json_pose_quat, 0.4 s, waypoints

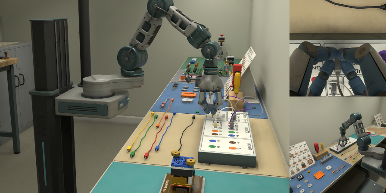R 566 15 78, 3 0 -100, 71 71 2, 13, tips 0 -13 156, 10 0 157, 0 20 157, -20 0 157. Base. Camera 617 -1551 525, -21 95 -24, 98 22 1
{"arm": {"position": [0.566, 0.015, 0.078], "rotation": [0.014, 0.382, 0.924, 0.006], "gripper": 0.013, "thumb": [0.000, -0.013, 0.156], "index": [0.010, 0.000, 0.157], "middle": [0.000, 0.020, 0.157], "ring": [-0.020, 0.000, 0.157]}, "base": [0.000, 0.000, 0.000]}

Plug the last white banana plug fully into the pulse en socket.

{"arm": {"position": [0.566, 0.015, 0.076], "gripper": 0.009, "thumb": [0.000, -0.011, 0.156], "index": [0.008, 0.000, 0.155], "middle": [0.000, 0.018, 0.155], "ring": [-0.019, 0.000, 0.155]}}
